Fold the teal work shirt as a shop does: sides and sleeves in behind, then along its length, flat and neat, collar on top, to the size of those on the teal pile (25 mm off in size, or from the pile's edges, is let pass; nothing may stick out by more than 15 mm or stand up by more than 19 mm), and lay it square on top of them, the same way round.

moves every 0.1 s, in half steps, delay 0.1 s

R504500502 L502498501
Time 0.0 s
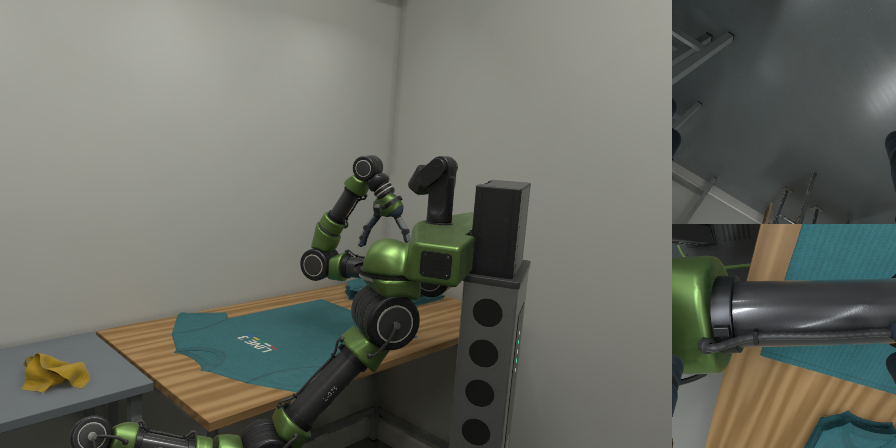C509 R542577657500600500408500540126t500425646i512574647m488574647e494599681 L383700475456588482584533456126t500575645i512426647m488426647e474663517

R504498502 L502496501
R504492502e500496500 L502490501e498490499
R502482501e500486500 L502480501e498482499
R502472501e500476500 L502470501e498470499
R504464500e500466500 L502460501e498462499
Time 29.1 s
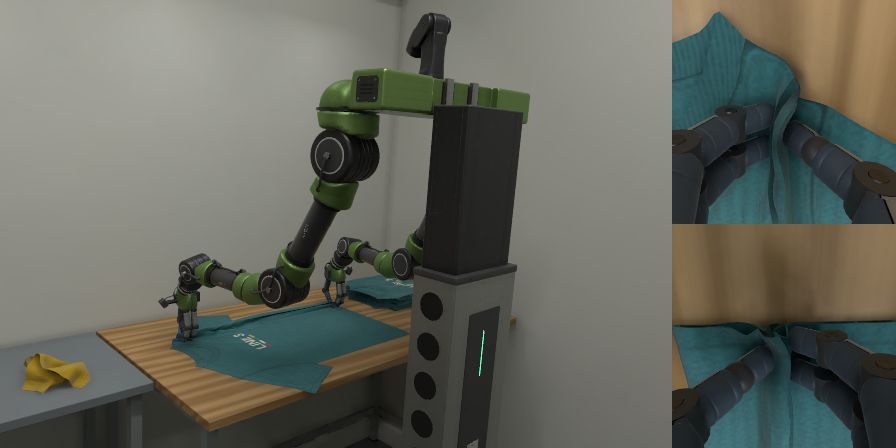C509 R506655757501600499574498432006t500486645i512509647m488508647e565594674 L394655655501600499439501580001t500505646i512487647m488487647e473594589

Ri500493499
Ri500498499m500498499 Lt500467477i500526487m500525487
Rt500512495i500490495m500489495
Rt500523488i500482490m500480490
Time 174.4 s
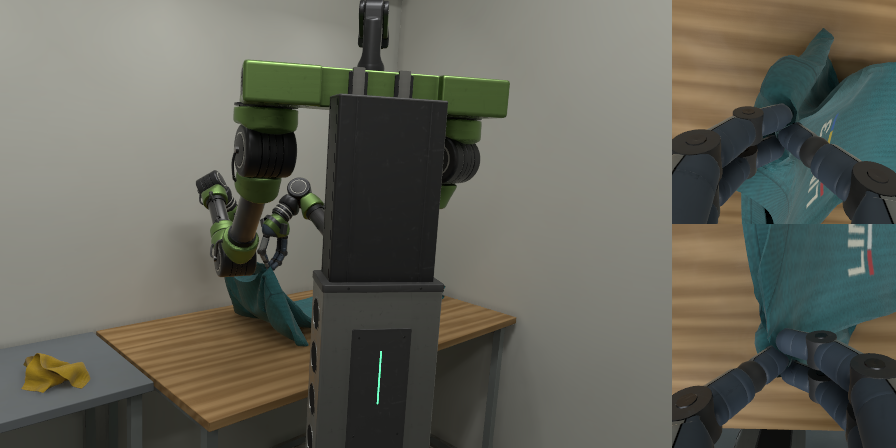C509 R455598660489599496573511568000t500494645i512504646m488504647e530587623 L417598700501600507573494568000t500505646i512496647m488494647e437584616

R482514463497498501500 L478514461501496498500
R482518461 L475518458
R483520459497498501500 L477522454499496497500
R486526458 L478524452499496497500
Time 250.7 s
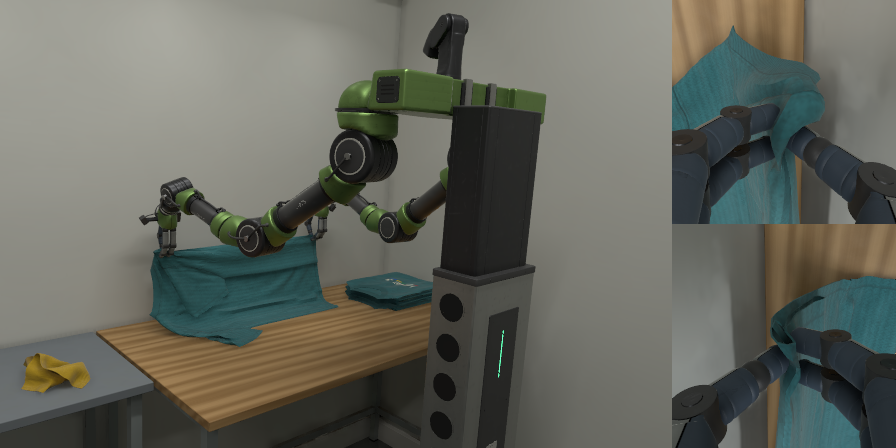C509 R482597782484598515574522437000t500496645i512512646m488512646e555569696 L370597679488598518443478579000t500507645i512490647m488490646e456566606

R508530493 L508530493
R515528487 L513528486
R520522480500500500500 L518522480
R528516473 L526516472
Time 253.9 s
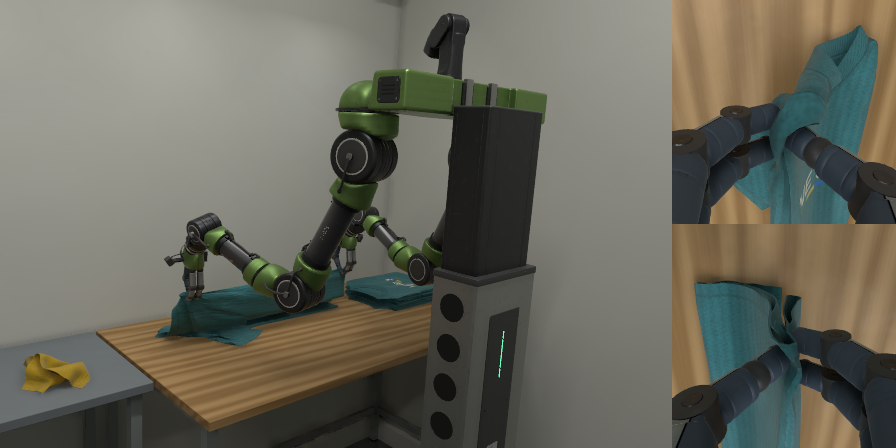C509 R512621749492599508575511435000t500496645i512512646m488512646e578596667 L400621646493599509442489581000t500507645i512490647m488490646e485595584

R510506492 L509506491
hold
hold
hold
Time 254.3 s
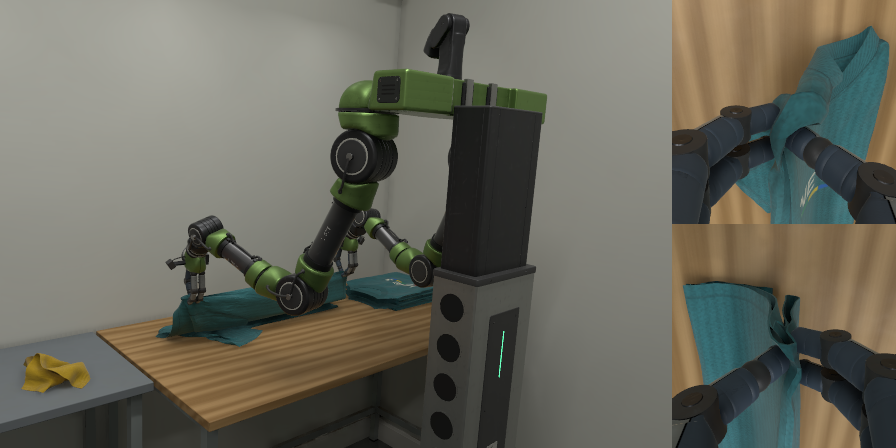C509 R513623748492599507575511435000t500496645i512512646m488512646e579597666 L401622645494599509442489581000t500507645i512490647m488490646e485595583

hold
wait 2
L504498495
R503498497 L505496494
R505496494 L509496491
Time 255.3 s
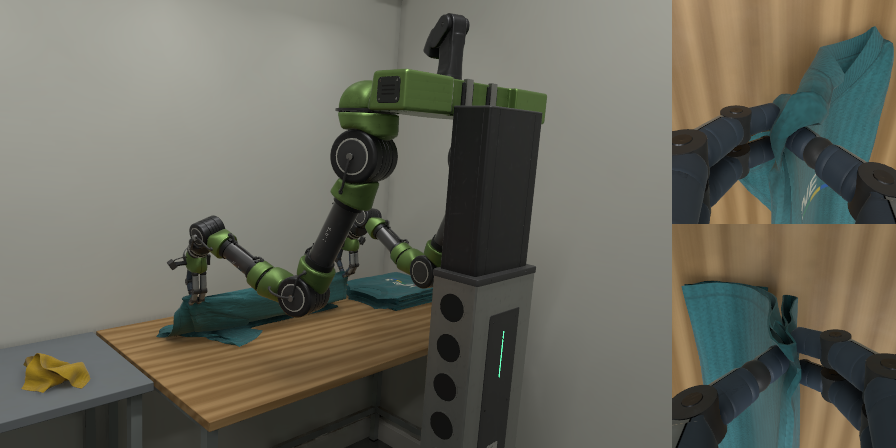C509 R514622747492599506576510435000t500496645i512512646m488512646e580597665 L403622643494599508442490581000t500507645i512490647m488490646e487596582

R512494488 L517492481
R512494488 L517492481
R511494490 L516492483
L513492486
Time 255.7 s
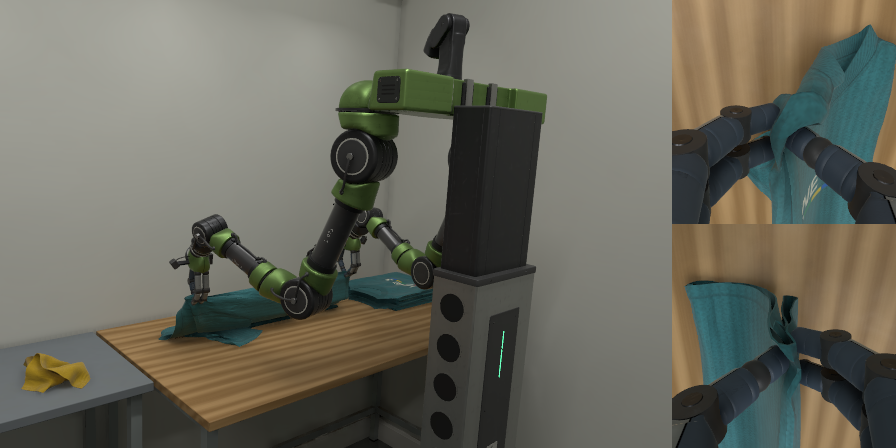C509 R516622745493600506576509435000t500496645i512512646m488512646e580598664 L406621640494600508442490581000t500507645i512490647m488490646e489597580

R507496494 L509494491499500497500
R506496496498500499500
hold
L502498496500500500500
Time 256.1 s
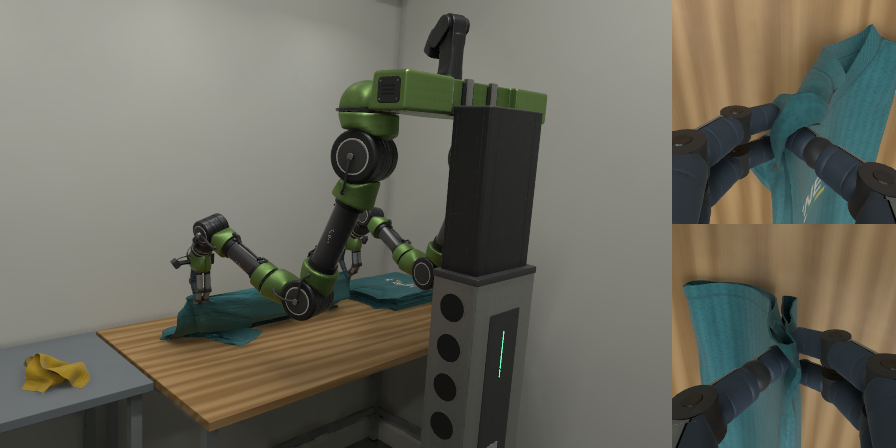C509 R517621745493600506576509435000t500496645i512512646m488512646e581598664 L407620639495600507442491581000t500507645i512490647m488490646e489597580

hold
hold
hold
hold
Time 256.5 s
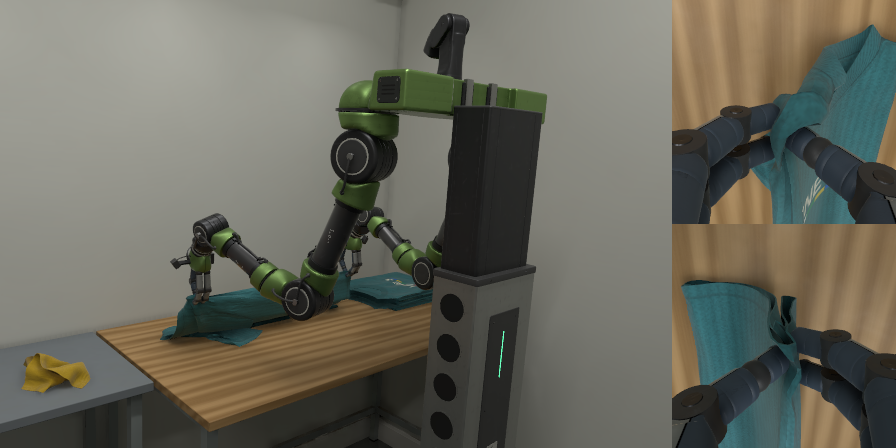C509 R517621745494600505576508435000t500496645i512512646m488512646e581598664 L407620639495600507442491581000t500507645i512490647m488490646e489597580

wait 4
R500500500 L500500500
R499504502 L498502504
R496508505 L495506506
R494512508 L492510507
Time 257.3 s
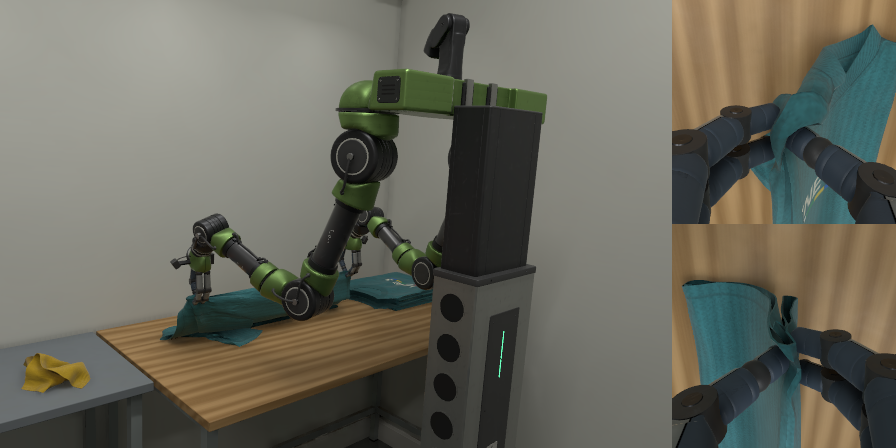C509 R516622745494600505576508435000t500496645i512512646m488512646e580598664 L407621639495600507442491581000t500507645i512490647m488490646e489597580

R491516511 L491516509
R491520511 L491520511
R491524511 L491524511
R494530508 L491528511
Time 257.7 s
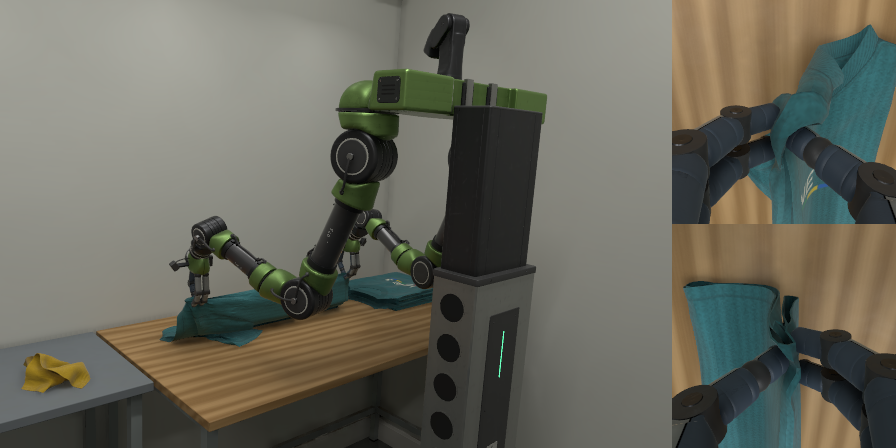C509 R515624746494600505576508435000t500496645i512512646m488512646e580597665 L405623641495600507442491581000t500507645i512490647m488490646e488597581

R498534505 L492534507
R499538502501500498500 L496538505
R502540501499500497500 L497540501498500499500
R503540499 L500540500
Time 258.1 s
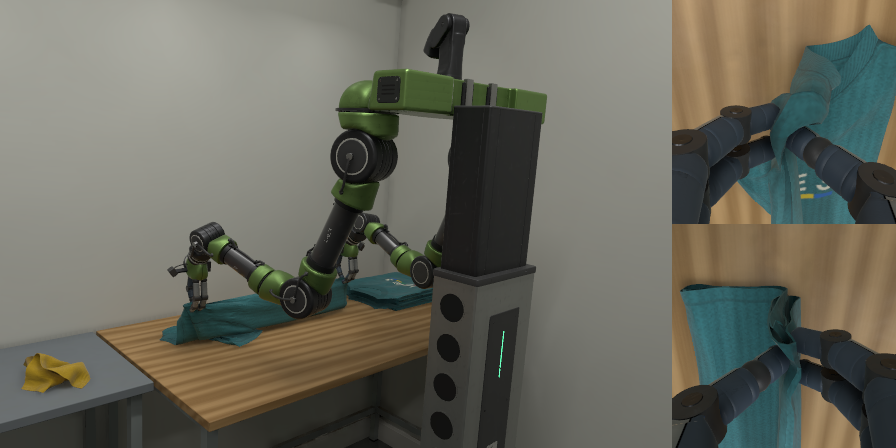C509 R514630747494600505576508435000t500496645i512512646m488512646e580597665 L404629643495600507442492581000t500507645i512490647m488490646e488597581

R506538496 L503538497496500498500
R510536492498500499500 L507536494
R516532485499500497500 L511534490
R521530479497500497500 L515532482498500499500
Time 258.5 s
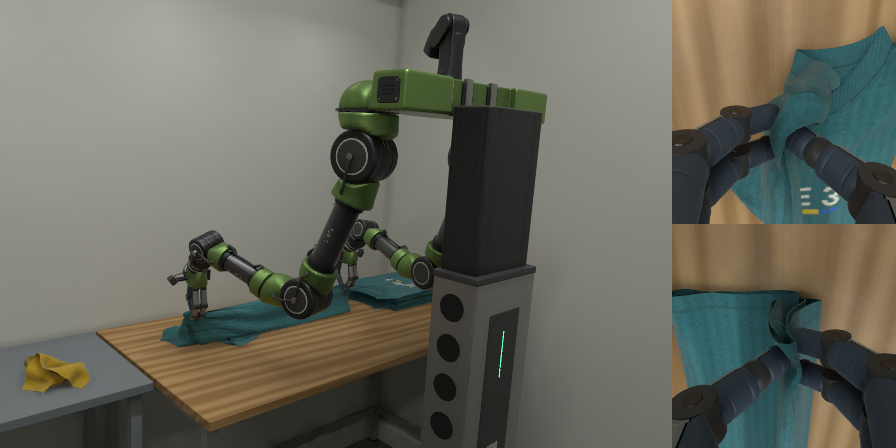C509 R515636747495600504576507435000t500496645i512512646m488512646e581598664 L404635642496600506442493581000t500507645i512490647m488490646e489597581

R523530473 L519530478498500499500
R526528472 L522530475496500498500
R528528473498500499500 L525528474
R528528473499500497500 L526528472496502498500
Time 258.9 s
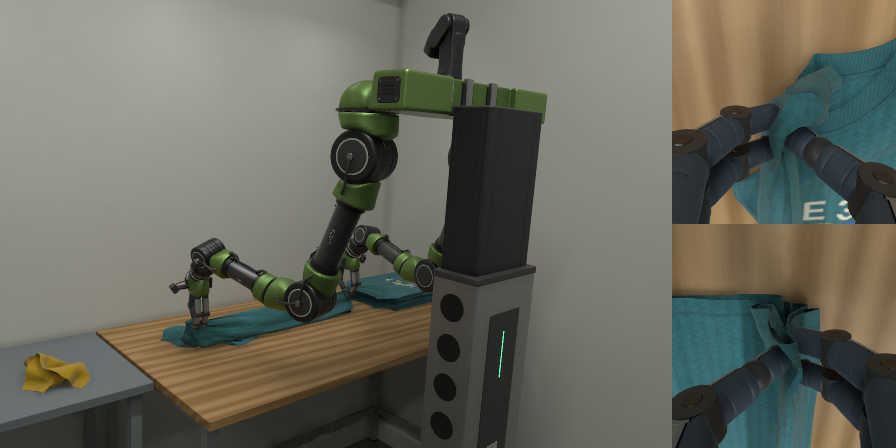C509 R518641743497600503576505435000t500496645i512512646m488512646e584599660 L407640639497600504442495581000t500507645i512490647m488490646e492599578

R525528474 L526528472
R525528474497502497500 L525528474497502497500
R522528475 L522528475
R524528476 L522528477
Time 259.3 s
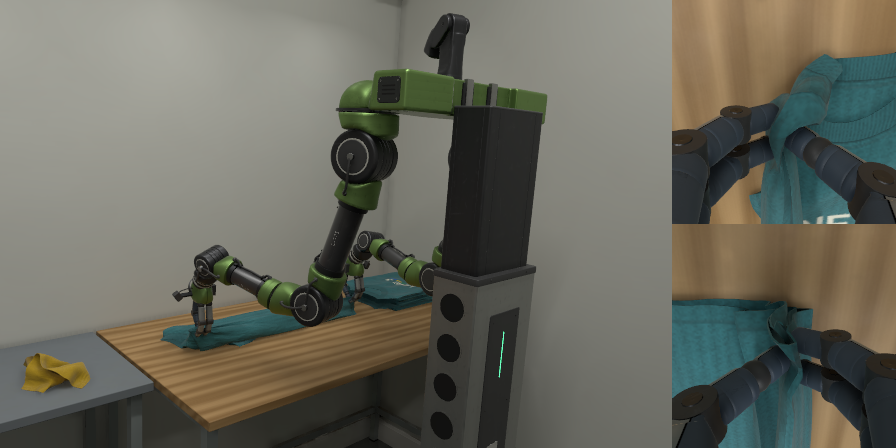C509 R522645739498600502576503435000t500496645i512512646m488512646e586601656 L410644635498600503443497582000t500507645i512490647m488490646e496600576

R522528477498502499500 L522528477498500499500
R524526476499502497500 L522526477498500499500
R522524477 L521524479496500498500
R520520480499500497500 L517520481
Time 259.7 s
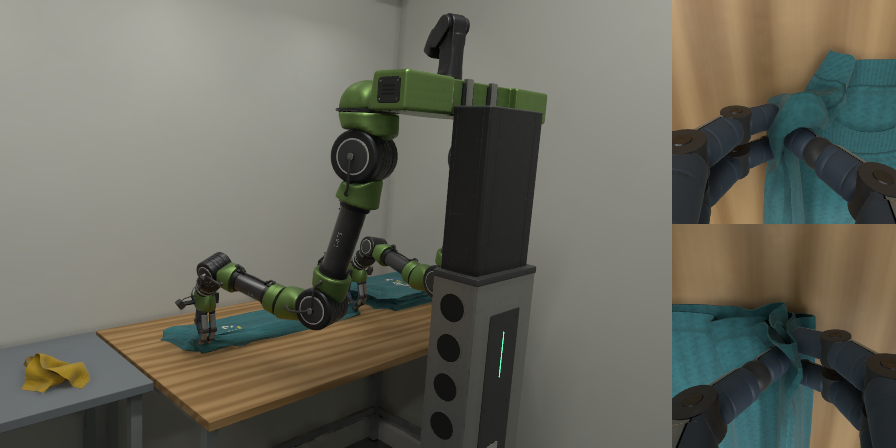C509 R525650736499600501575502434000t500497645i512512646m488512646e589602652 L414649632499600502443498582000t500507645i512490647m488490646e499601574

R516518483 L516518483
R513514486498500499500 L513516486
R511512490498502499500 L509510489
R509508491 L508508493
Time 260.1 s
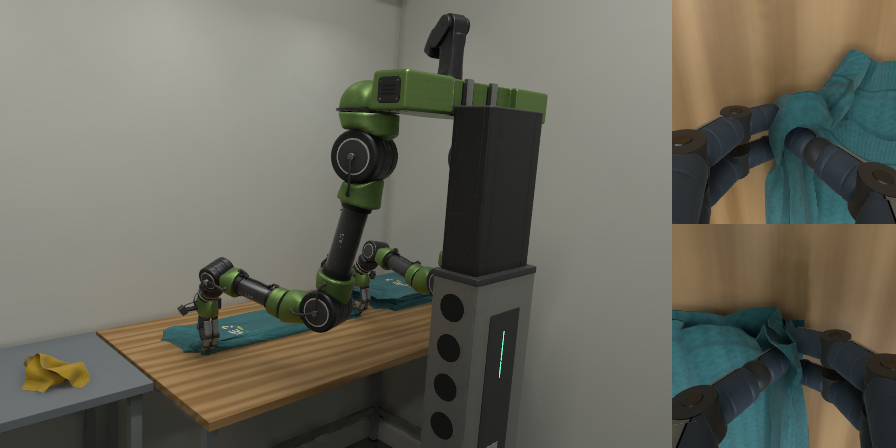C509 R527652733500600501575501434000t500497645i512512646m488512646e591602650 L416652630500600501443499582000t500507645i512490647m488490646e501602572

hold
hold
hold
hold
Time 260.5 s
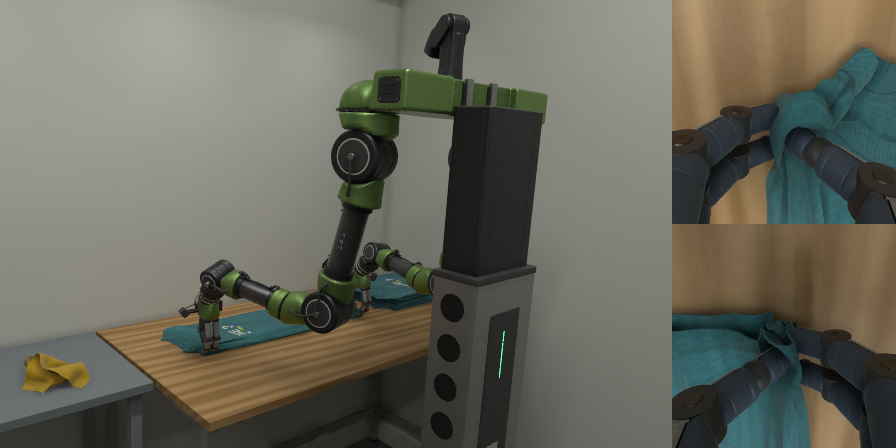C509 R528653732500600500575500433000t500497645i512512646m488512646e591602650 L416653629500600501443499582000t500507645i512490647m488490646e502602572

R503500499
L501498498
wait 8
L502500496
R503500497 L504500495
R504500495 L506500492
R507500494 L509498491
R508500493 L509498489
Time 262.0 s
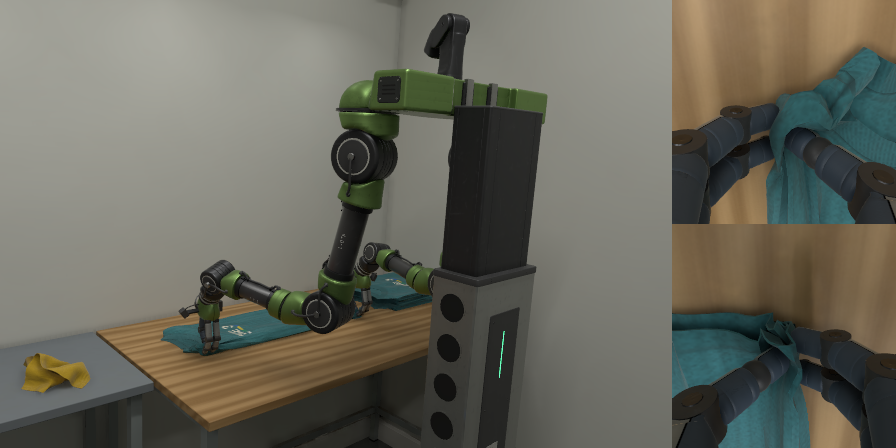C509 R528653732500600500575500433000t500497645i512512646m488512646e591602649 L417653628500600501443499582000t500507645i512490647m488490646e503602572

R510498492 L512498488
R510498492 L512498488
R510498492 L512498488
R508500493
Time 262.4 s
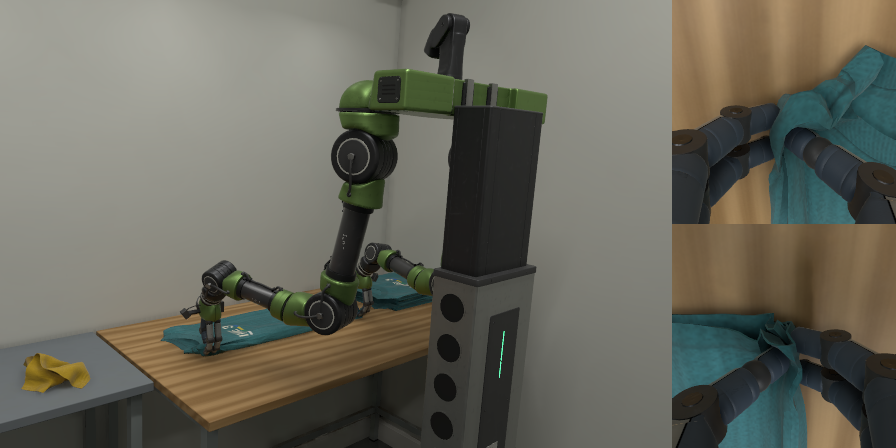C509 R529653731500600500575500433000t500497645i512512646m488512646e592603648 L418653627500600501443499582000t500507645i512490647m488490646e505602570

L506500492
hold
hold
hold
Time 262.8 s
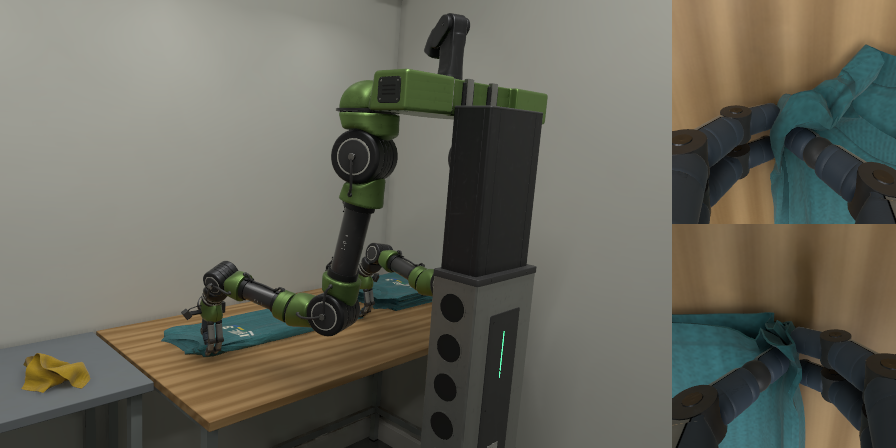C509 R530653730500600500575500433000t500497645i512512646m488512646e593603648 L419653626500600501443499582000t500507645i512490647m488490646e505602570

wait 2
R503500497 L504498495
R507500494t500523484i500482491m500482491 L505498494t500476485i500520490m500517491
R508500493t500498497i500501498m500501498 L506498492t500500496i500499497m500498498
R510500493t500474500i500519500m500519500 L506498492t500524501i500479500m500479501
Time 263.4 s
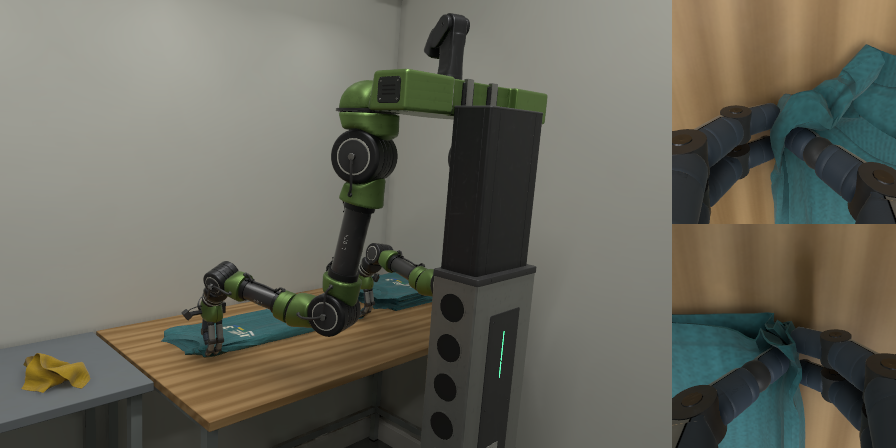C509 R530653729500600500575500433000t500496645i512512646m488512646e593603647 L420653625500600501443499582001t500507644i512489646m488490646e506602570

R510500493500498500500t500470501i500524501m500525501 L509500491t500530501i500474500m500474501
R508498493t500466501i500524501m500524501 L509500491t500530501i500475501m500475501
R509498491t500483500i500512500m500512500 L509500491t500515500i500487500m500487500
R509498491t500494500m500504500 L509500491t500505500i500496500m500496500
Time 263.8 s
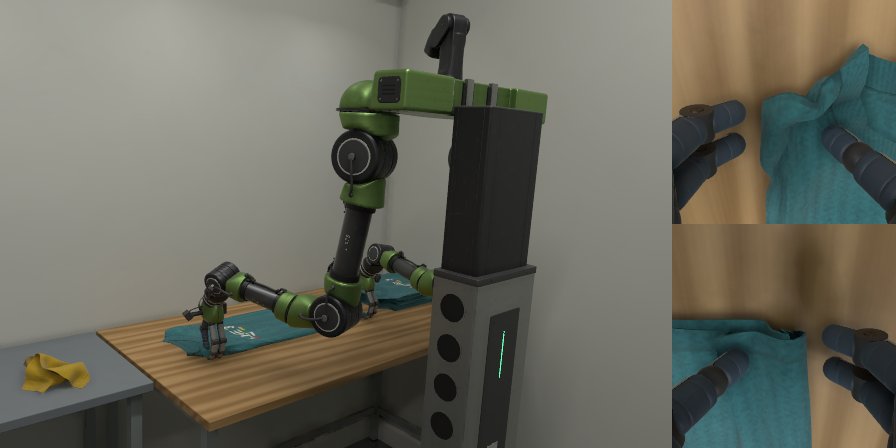C509 R531653728500600500575500434056t500463645i512536647m488536646e594603646 L421653624500600501443499582056t500538645i512464647m488464647e507603569

R509500491 L509500491
R509500491 L509500491t500499500
R508500493 L509498491
R508500493 L508498493
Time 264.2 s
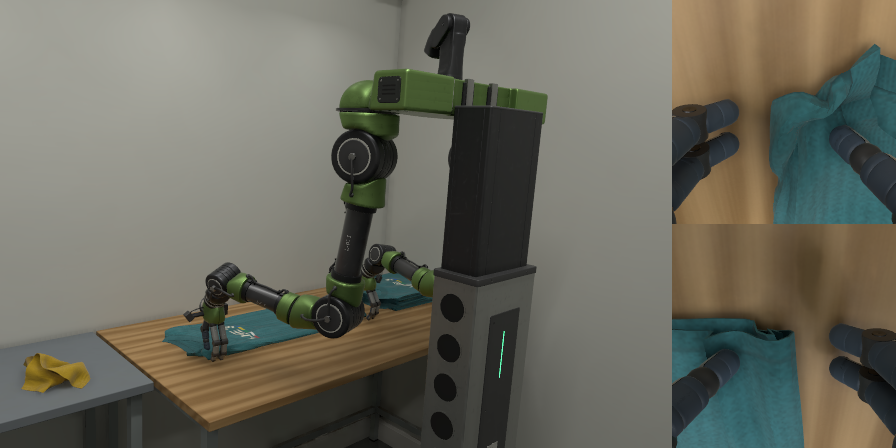C509 R533654727500600500575500434057t500463646i512536646m488536647e595603644 L422653623500600501443499582056t500538645i512464647m488464647e508603568

R508500493 L508498493
R509500491 L509500491
R509500491 L509500491
R509500491500498500500 L509500491
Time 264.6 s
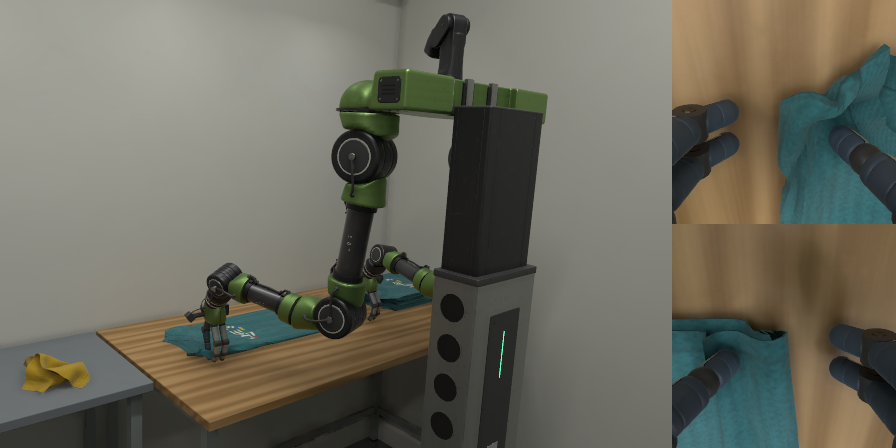C509 R534654726500600500575500434056t500463646i512536646m488536647e596603643 L423653621500600501443499582056t500538645i512464647m488464647e510603567

R509500491 L509500491
R509500491 L509500491
R508498493 L509500491
R508498493 L509498491
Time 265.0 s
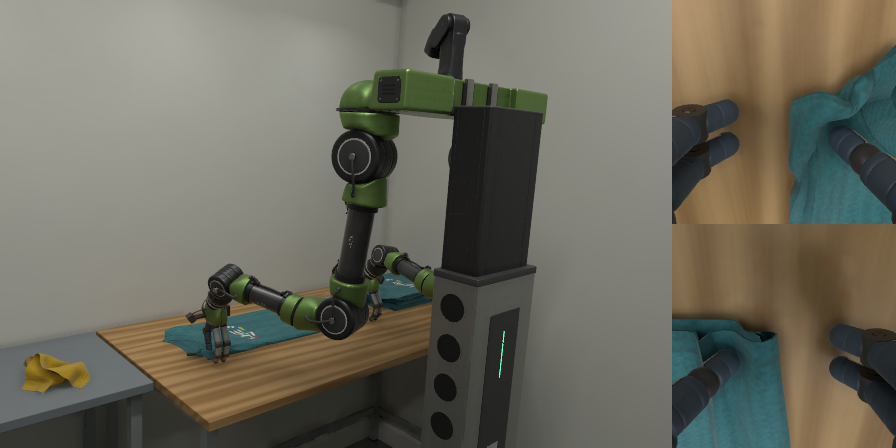C509 R535654725500600500576500435057t500463646i512536646m488536647e597603642 L424653620500600501443499582056t500538645i512464647m488464647e511603567

R508498493 L509498491
R508498493 L506498492
R507496494 L505496494
R507494494 L505492494
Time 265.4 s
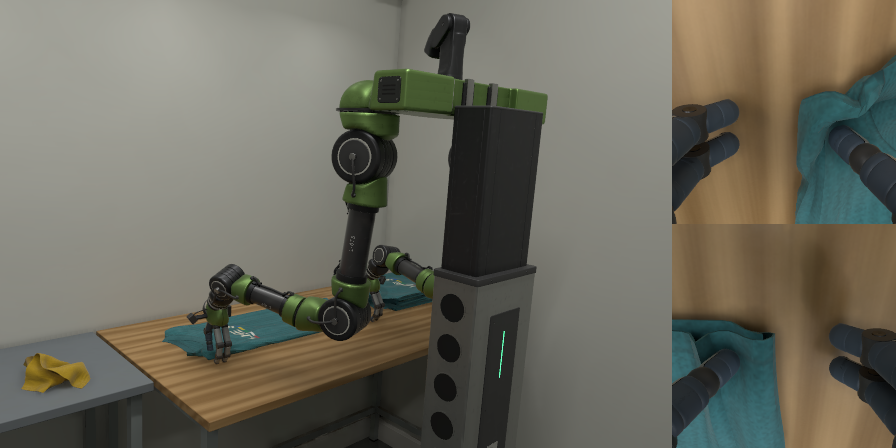C509 R536654724500600500576500435057t500463646i512536646m488536647e597603641 L425653619500600501443499582056t500538645i512464647m488464647e512603566

R507488494 L505486494
R507480494 L506480492
R508472493 L507472490
R509466491 L509468489
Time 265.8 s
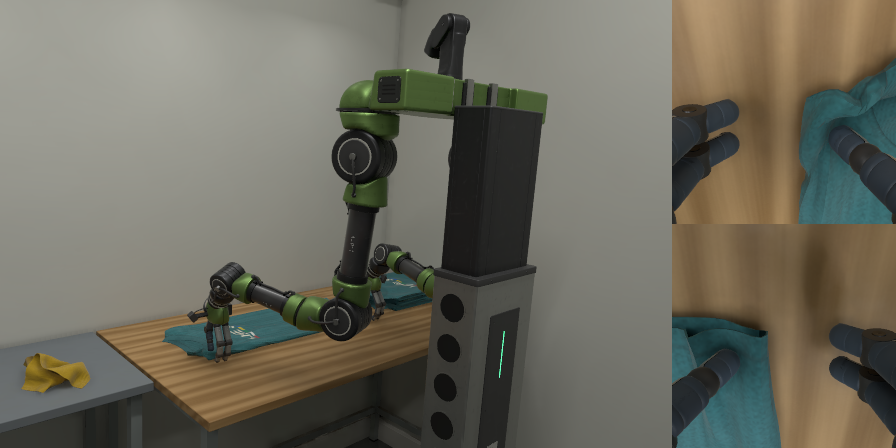C509 R537651723500600500576500435057t500463646i512536646m488536647e598603640 L425651618500600501443499582056t500538645i512464647m488464647e513603566

R509464489 L510464487
R511462490 L510462487
R511466490 L509464489
R509470491 L509470491
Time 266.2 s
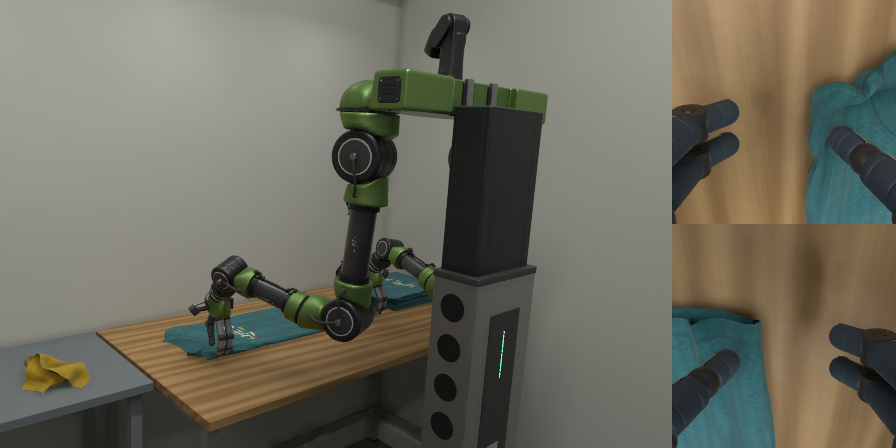C509 R538646722500600500576500435056t500463646i512536646m488536647e599603639 L427645616500600501443499582056t500538645i512464647m488464647e514603565

R507476494 L506476492
R504482495 L505484494
hold
L503494497
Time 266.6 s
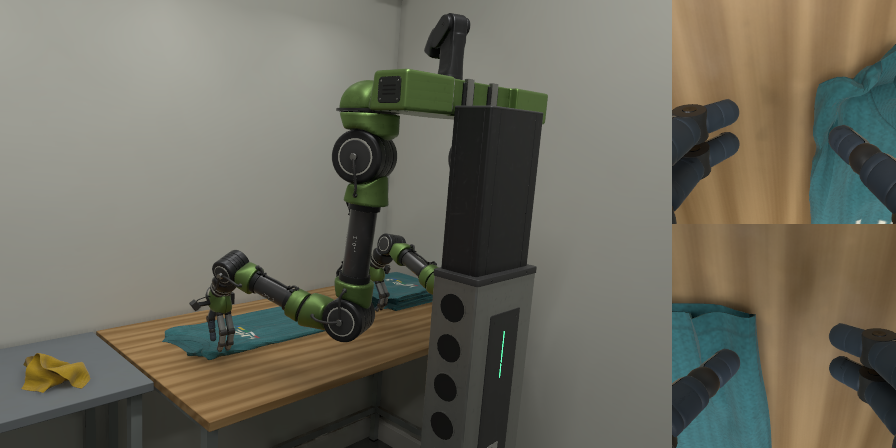C509 R539643721500600500576500435056t500463646i512536646m488536647e599603639 L427642615500600501443499582056t500538645i512464647m488464647e514603565

hold
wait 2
L502500501
L500500504
L500502511
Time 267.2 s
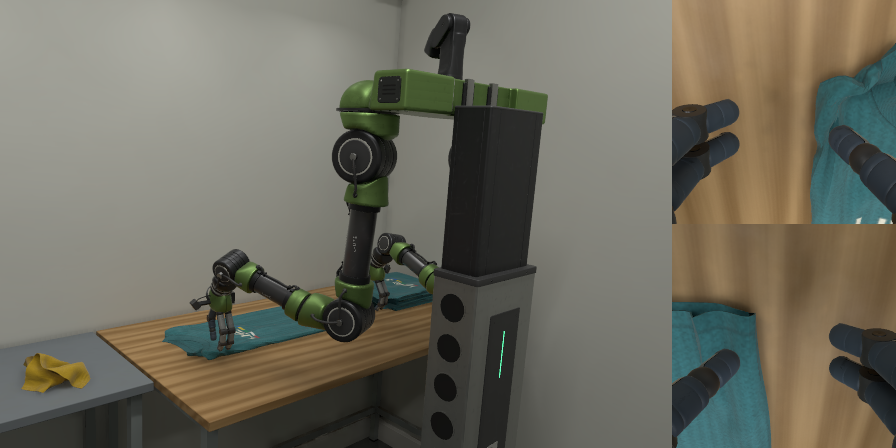C509 R539643721500600500576500435056t500463646i512536646m488536647e599603639 L428642615500600501443499582056t500538645i512464647m488464647e514603565

L500504515
L502506521
L501508522
L499512526500500500500
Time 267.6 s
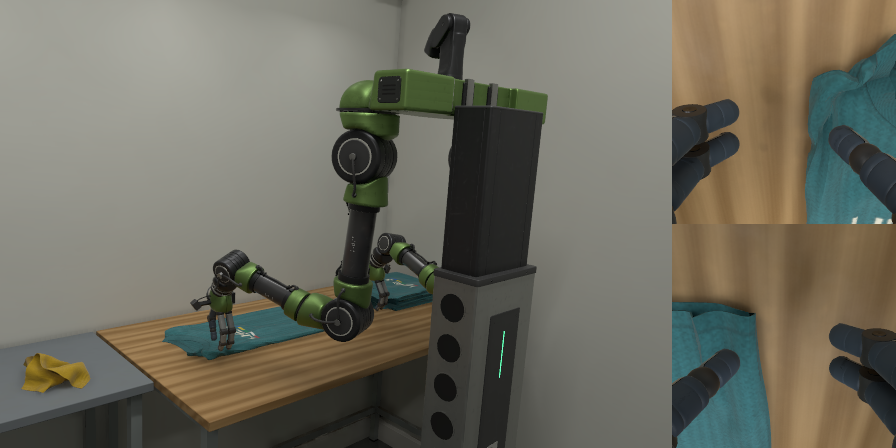C509 R539643721500600500576500435056t500463646i512536646m488536647e599603639 L427643618500600501443499582056t500538645i512464647m488464647e513603565

L499514526
L498518523
L497520521
L495526515
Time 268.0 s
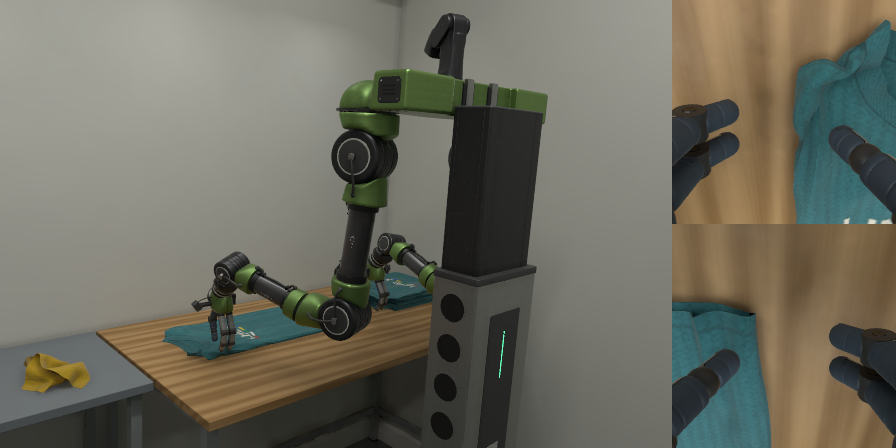C509 R539643721500600500576500435056t500463646i512536646m488536647e599603639 L427646622500600500443500582056t500538645i512464647m488464647e512603567

L494530513
L495532511
L495530506
L492524499
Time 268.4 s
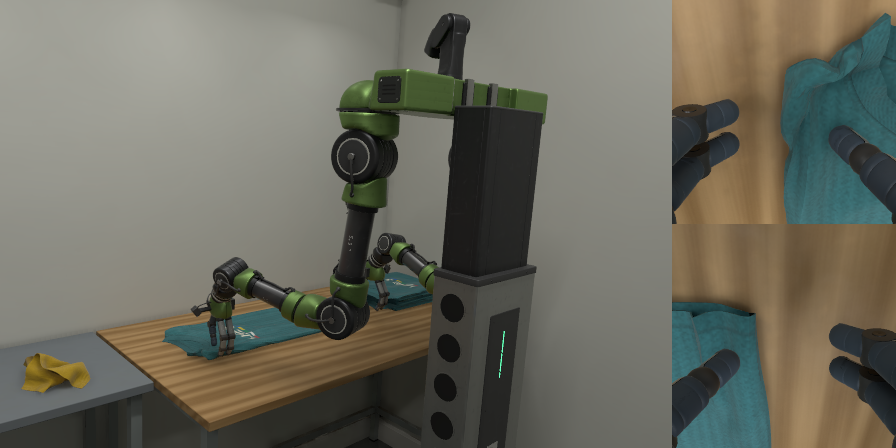C509 R539643721500600500576500435056t500463646i512536646m488536647e599603639 L426651624500600500443500582056t500538645i512464647m488464647e511603567

L488518488
L483510479
L478506475
L477502472
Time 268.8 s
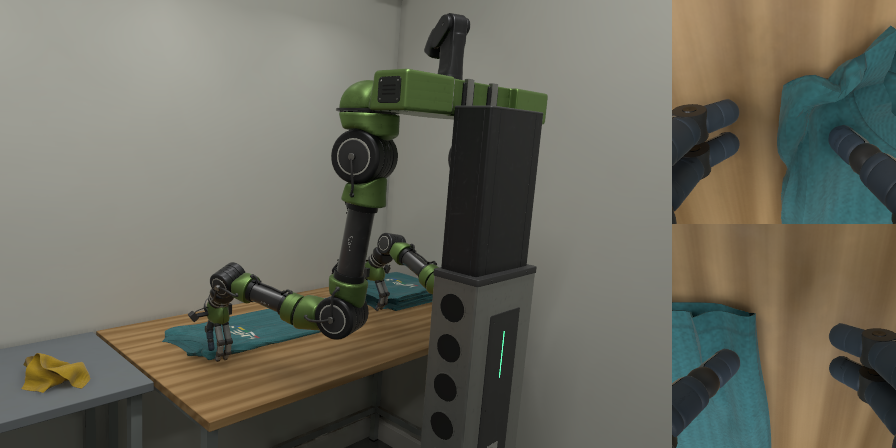C509 R539643721500600500576500435056t500463646i512536646m488536647e599603639 L424653622500600500443500582056t500538645i512464647m488464647e510603567

L478502470
L480500471
L480500471
L480500471
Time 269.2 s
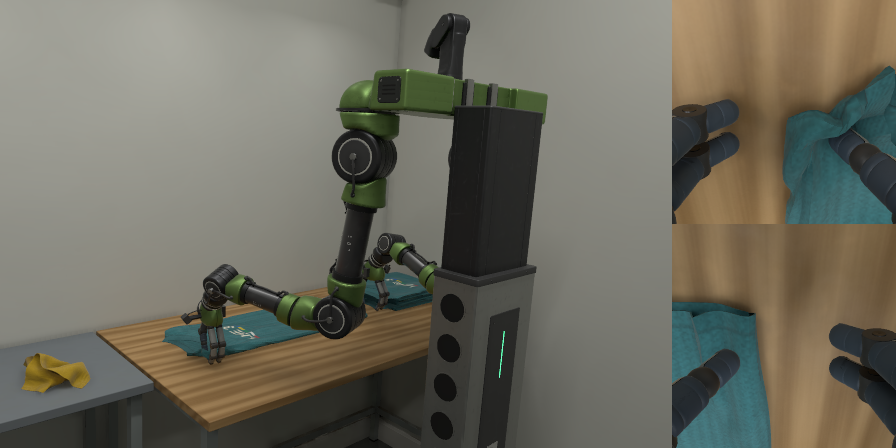C509 R539643721500600500576500435056t500463646i512536646m488536647e599603639 L420654618500600501443500582056t500538645i512464647m488464647e509603567

L480498471
L478498470
L478496470
L478496470
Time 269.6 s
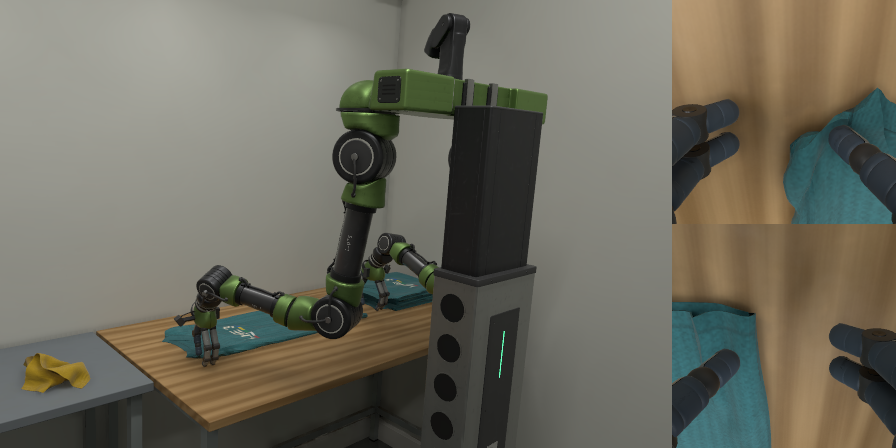C509 R539643721500600500576500435056t500463646i512536646m488536647e599603639 L417653614500600501443500582056t500538645i512464647m488464647e507603567

L481494474
L485490476
L488484479
L490478482
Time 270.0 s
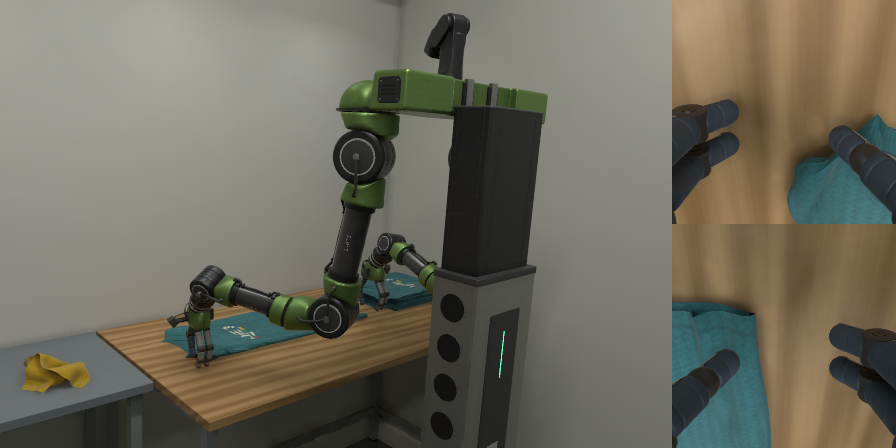C509 R539643721500600500576500435056t500463646i512536646m488536647e599603639 L413652609500600501443500582056t500538645i512464647m488464647e505602567

L493474486
L495474491
L499476493
L500480496
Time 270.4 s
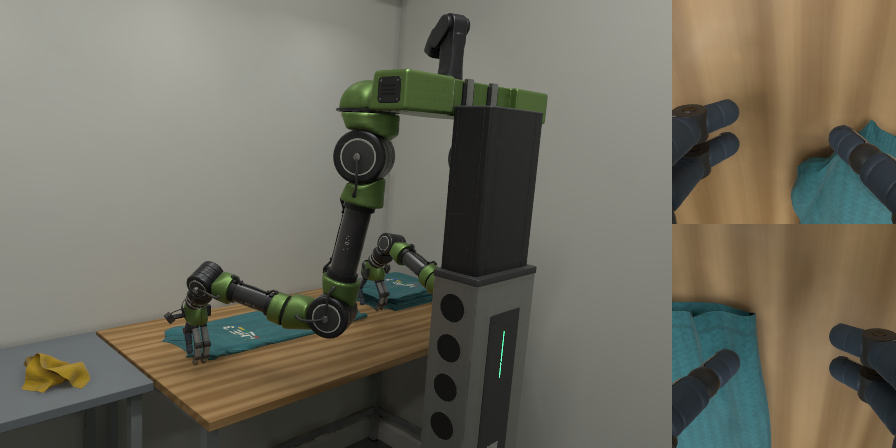C509 R539643721500600500576500435056t500463646i512536646m488536647e599603639 L413649608500600501443500582056t500538645i512464647m488464647e505602567

L500484496
hold
L501494498
hold
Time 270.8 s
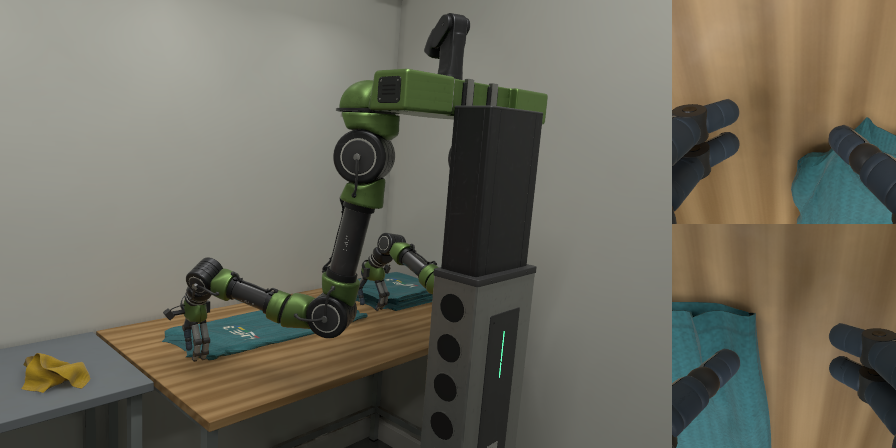C509 R539643721500600500576500435056t500463646i512536646m488536647e599603639 L412647608500600500443500582056t500538645i512464647m488464647e504602567

hold
R500496500t500491500i500508500m500508500 L503494503t500508500i500492500m500491500
R496494500500498500500t500483500i500517500m500517500 L503490508500502500500t500517500i500483500m500483500
R490492502t500479500i500521500m500521500 L504484515t500521500i500479500m500479500
R485490504500496500500i500515500m500515500 L506480520t500515500
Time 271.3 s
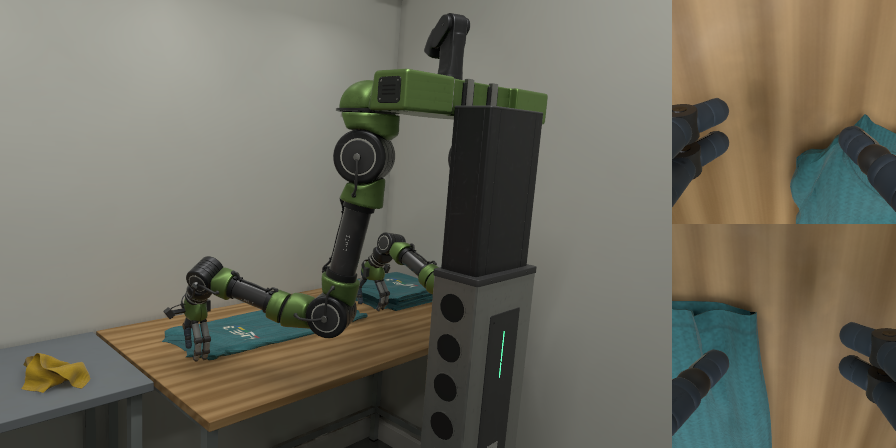C509 R538642721500600500576500435084t500449646i512550647m488550647e598603639 L413646609500600500443500582084t500552646i512450647m488450647e504602568

R480486506500496500500 L507474527500502500500
R474484508500494500500 L510470535500504500500
R467484509500494500500 L511468544
R462486511500494500500 L514470552500504500500
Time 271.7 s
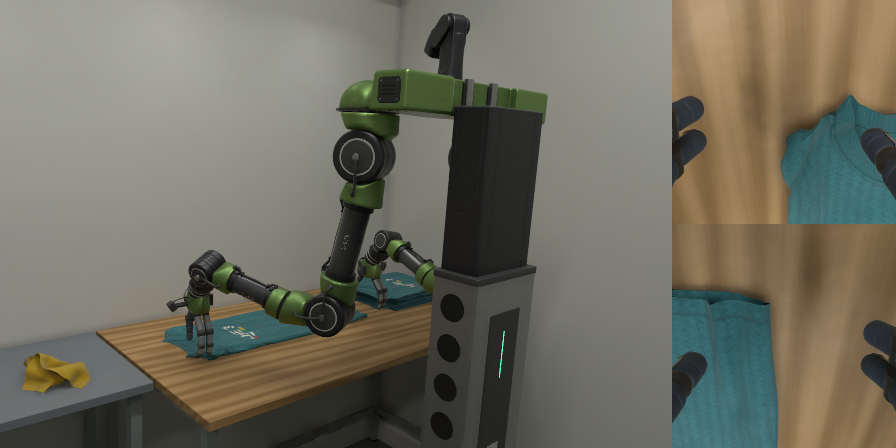C509 R534640722500600500578500437099t500441646i512557647m488557647e596603642 L414642614500600500445500583099t500559646i512442647m488442647e503602569

R455488512500492500500 L517478560500506500500
R450494513500492500500 L518486567500506500500
R445496515500492500500 L519494574500508500500
R441498513500492500500 L522496578500508500500
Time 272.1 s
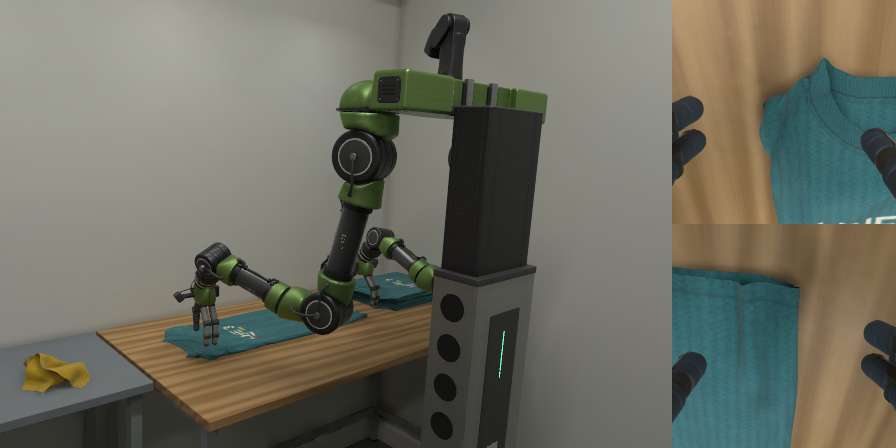C509 R527639725501600500580499440100t500441646i512557647m488557647e592603648 L416639624500600500447500585099t500559646i512442647m488442647e501602571

R439498514499492502500 L523498581500508500500
R439500514501490503500 L524498583502508501500
R439500514501490503500 L523498585502508501500
R441500515502490501500 L524498583502508501500
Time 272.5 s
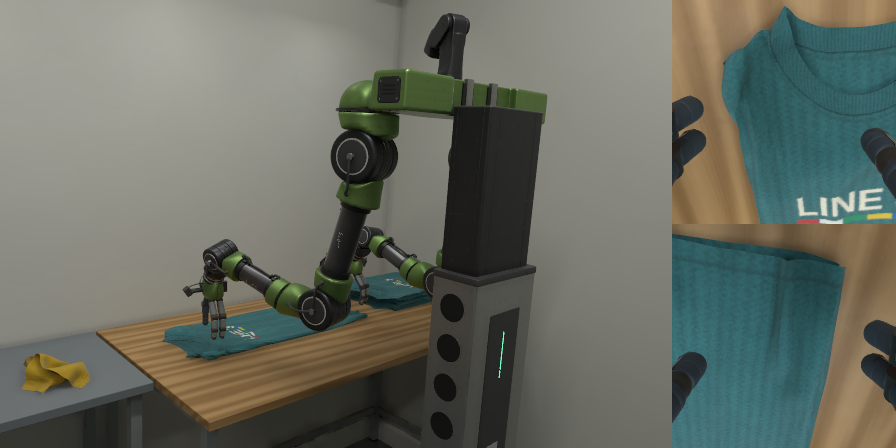C509 R517639727500600500583500444100t500441646i512557647m488557647e586601653 L419639637500600500451500587099t500559646i512442647m488442647e499601575

R441500515500492500500 L524498583501508498500
R443502514500492500500 L524498583501508498500
R445502515500492500500 L524498583500508500500
R447504515500492500500 L524498583502508501500
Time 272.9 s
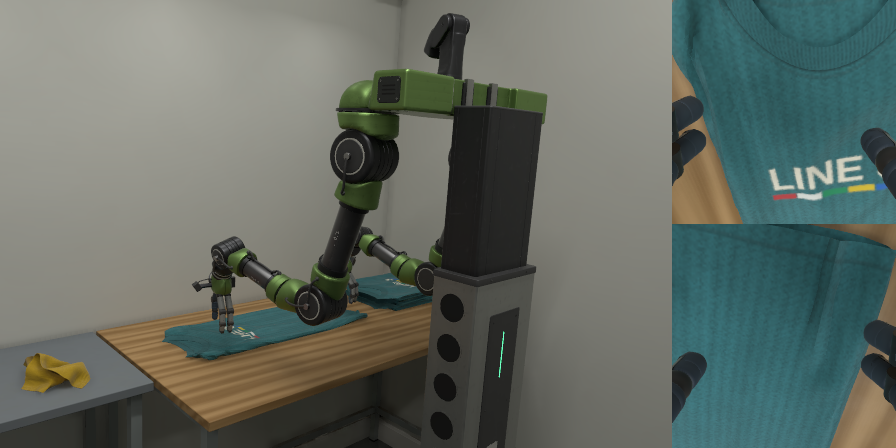C509 R508640730501600500585499448100t500441646i512557647m488557647e581599658 L423639650500600500455500589099t500559646i512442647m488442647e497599580

R449510516499492502500 L523500581502508501500
R451518517499494502500 L523502581502508501500
R453530516501494503500 L523514581500508500500
R458540514502494501500 L521526580500508500500
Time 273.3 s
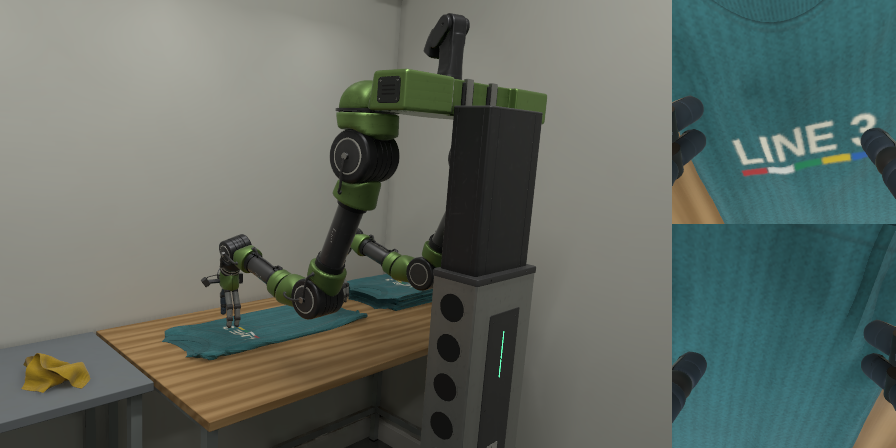C509 R499643733500600500588500452100t500441646i512557647m488557647e575597663 L426641664500600500459500591099t500559646i512442647m488442647e495597586

R472544509 L520536568
R485544504 L515542553
R494540499 L512544532502504501500
R499536497 L508542517502502501500
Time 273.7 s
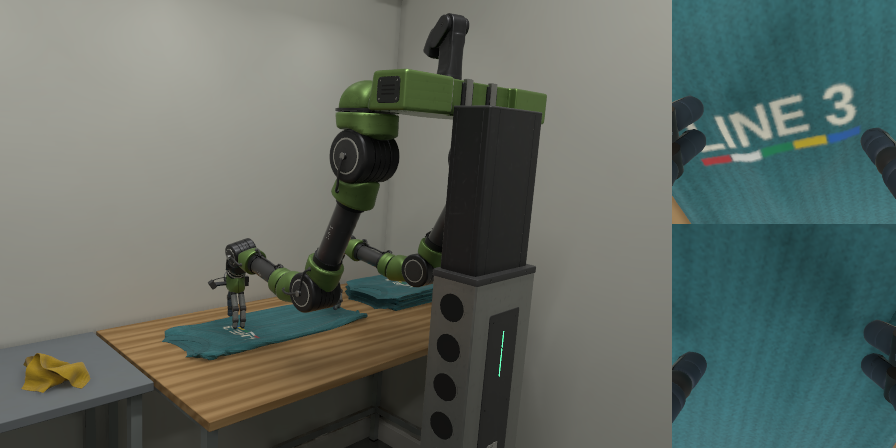C509 R496649734500600500588500453100t500441646i512557647m488557647e573596664 L429646672500600500461500592099t500559646i512442647m488442647e493596591

R499532497 L506540507
R501528498 L504538502
R501522498 L503532499
R501516498 L503524499
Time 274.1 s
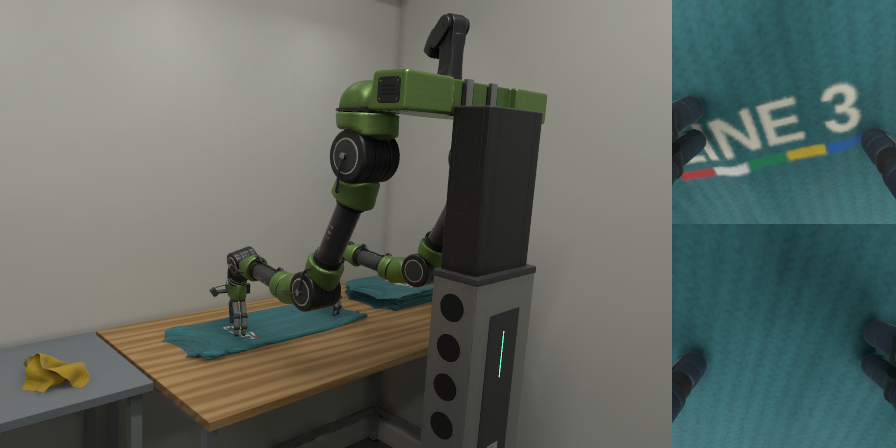C509 R496654734500600500588500453100t500441646i512557647m488557647e573596664 L429652673500600500461500592099t500559646i512442647m488442647e493596591

L503514499
hold
R503502499
hold
